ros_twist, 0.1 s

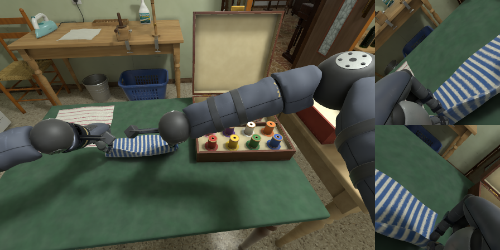R 499 68 861, 4 1 -100, 99 12 4, 0, tips 15 38 123, 17 52 124, 6 45 63, -11 43 56, -22 42 51. L 470 275 861, 5 0 -100, -100 0 -5, 0, tips 15 -39 125, 17 -52 126, 6 -45 63, -10 -43 56, -22 -41 51. Base. Head 2 45. Camera 131 3 1319, 71 2 -71, 3 -100 0

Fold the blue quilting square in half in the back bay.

right_twist: {linear: {x: -0.087, y: -0.012, z: -0.074}, angular: {x: 0.00, y: 0.07, z: 0.00}}
right_gripper: {position: 0.000}
right_thumb: {thumb_x: 0.000, thumb_y: 0.000, thumb_z: 0.000}
right_index: {index_x: 0.000, index_y: 0.000, index_z: 0.000}
right_middle: {middle_x: 0.000, middle_y: 0.000, middle_z: 0.000}
right_ring: {ring_x: 0.000, ring_y: 0.000, ring_z: 0.000}
right_little: {little_x: 0.000, little_y: 0.000, little_z: 0.000}
left_twist: {linear: {x: -0.087, y: -0.011, z: -0.075}, angular: {x: 0.00, y: 0.08, z: 0.01}}
left_gripper: {position: 0.000}
left_thumb: {thumb_x: 0.000, thumb_y: 0.000, thumb_z: 0.000}
left_index: {index_x: 0.000, index_y: 0.000, index_z: 0.000}
left_middle: {middle_x: 0.000, middle_y: 0.000, middle_z: 0.000}
left_ring: {ring_x: 0.000, ring_y: 0.000, ring_z: 0.000}
left_little: {little_x: 0.000, little_y: 0.000, little_z: 0.000}
cmd_vel: {linear: {x: 0.000, y: 0.000}, angular: {z: 0.00}}
head: {pan: 0.00, tilt: 0.00}
